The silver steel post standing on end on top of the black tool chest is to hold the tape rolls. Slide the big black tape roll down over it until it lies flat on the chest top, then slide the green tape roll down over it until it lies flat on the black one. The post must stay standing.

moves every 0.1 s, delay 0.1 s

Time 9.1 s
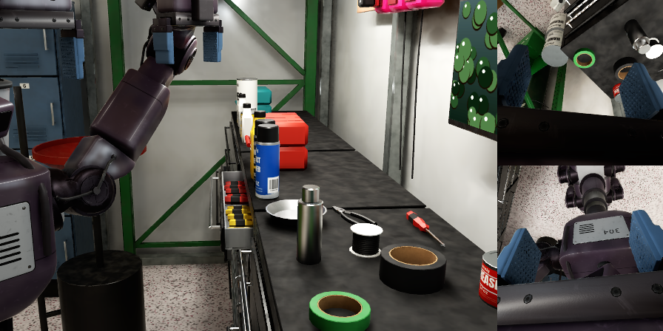C514 R435517406500600500430500428094e358489373 L475514475501600499569500572094e456510548

hold
L503500500500498500500
L507500501500495500500
L513502501500491500500
L520504501500486500500
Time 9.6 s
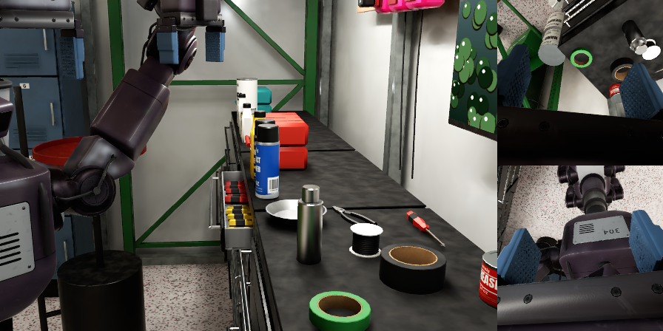C514 R435517406500600500430500428094e358489373 L477514475501600499565500576094e457510547

L530509502500480500500
L538516503500474499500
L543523504501470499500
L546529504500469500500
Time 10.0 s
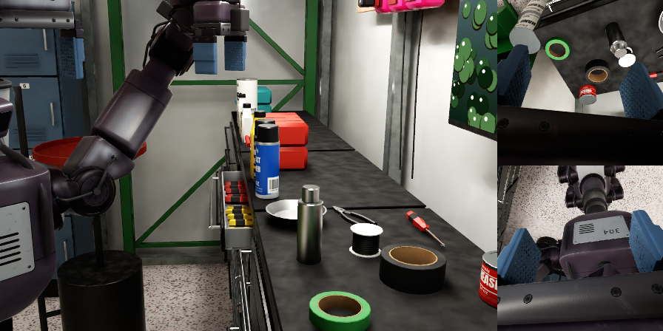C514 R435517406500600500430500428094e358489373 L490519475501600499537500593094e458510547

L547534503500468499500
L547537504500468499500
L546537504500469500500
L545537503499470502500e510500487
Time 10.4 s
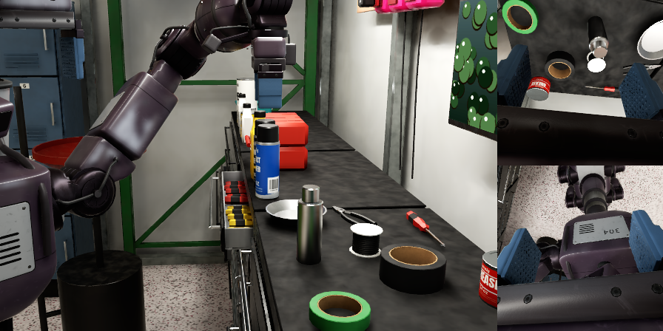C514 R435517406500600500430500428094e358489373 L511534477500600500489500599094e463512545

L544537502498471504500
L544536501496471506460
L543536501492472508460
L542535500489473510460
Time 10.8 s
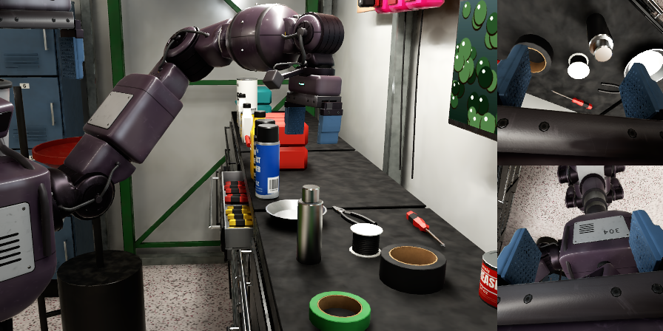C514 R435517406500600500430500428094e358489373 L530550478493600494447501585094e469513538

L542534499487474510460
L542534497484475509467
L541535497482475508500
L540535498481475507500
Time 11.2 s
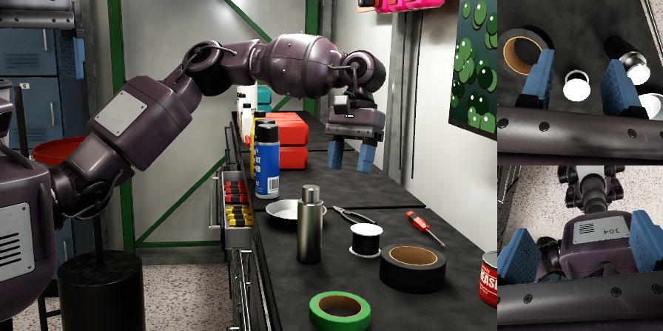C514 R435517406500600500430500428094e358489373 L548565477484594469418505557043e479520533

L536535498480476505500
L530535497479476504500
L522534497479477502500
L515533497479479500500
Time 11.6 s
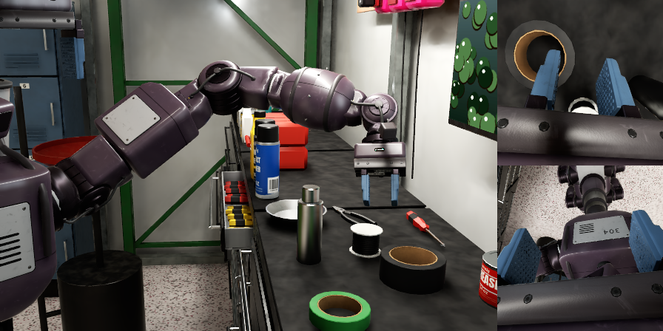C514 R436517406500600500430500428094e358489373 L563580477493579439403508522040e486531535

L509530498481482498500
L504525498484486498500
L501518498488490498500
L501511498493493498500
